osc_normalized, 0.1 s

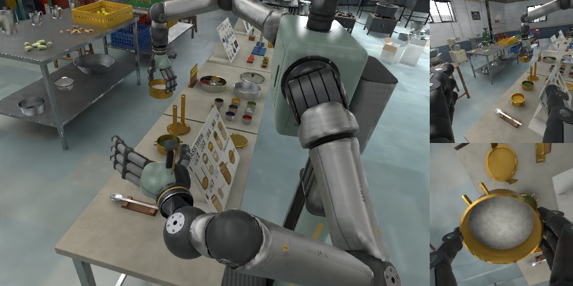R 577 -401 297, -2 0 -100, -88 47 2, 105, tips 0 -61 146, 23 56 147, 0 61 147, -23 57 147. L 405 328 499, 49 -87 -7, -86 -47 -19, 126, tips 0 76 145, 23 -74 147, 0 -74 147, -23 -74 147. Base. Camera 256 804 888, 3 -81 -59, -99 -10 9

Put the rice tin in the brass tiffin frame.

[0.000, 0.000, 0.000, 0.000, 0.000, 0.000, -0.42, 0.000, 0.000, 0.000, 0.000, 0.000, 0.000, 0.000, 0.000, 0.000, 0.000, 0.000, 0.000, -0.002, -0.001, 0.001, 0.000, 0.000, 0.000, -1.00, 0.000, 0.000, 0.000, 0.000, 0.000, 0.000, 0.000, 0.000, 0.000, 0.000, 0.000, 0.000, -0.007, -0.020, -0.061]
